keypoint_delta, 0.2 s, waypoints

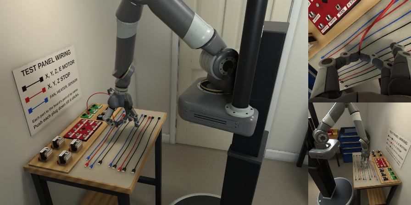R -184 627 1000, -17 99 -1, 78 14 60, 0, tips 0 -13 158, 30 95 176, 0 10 160, -30 94 176. Base. Camera 694, 0 45 89, 100 1 0

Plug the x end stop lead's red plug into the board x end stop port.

R509497507480495511484497521t500512493i500500500m500482489r500500500 B501500500
